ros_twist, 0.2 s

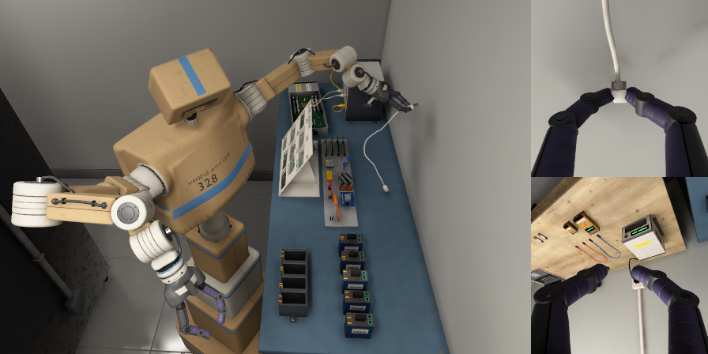R 432 -416 449, 56 -5 -83, 9 100 0, 25, tips 0 -21 146, 0 21 146. L 486 617 439, 77 39 -51, -45 89 0, 9, tips 0 13 146, 0 -13 146. Base. Camera 777 -627 1248, -45 57 -69, 82 57 -6

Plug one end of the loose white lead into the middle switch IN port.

right_twist: {linear: {x: 0.002, y: 0.000, z: 0.000}, angular: {x: 0.00, y: 0.00, z: 0.00}}
right_gripper: {position: 0.025}
right_thumb: {thumb_x: 0.000, thumb_y: 0.000, thumb_z: 0.000}
right_index: {index_x: 0.000, index_y: 0.000, index_z: 0.000}
left_twist: {linear: {x: -0.001, y: 0.027, z: 0.044}, angular: {x: 0.03, y: -0.07, z: -0.04}}
left_gripper: {position: 0.000}
left_thumb: {thumb_x: 0.000, thumb_y: 0.014, thumb_z: 0.012}
left_index: {index_x: 0.000, index_y: -0.015, index_z: 0.017}
cmd_vel: {linear: {x: 0.000, y: 0.000}, angular: {z: 0.00}}
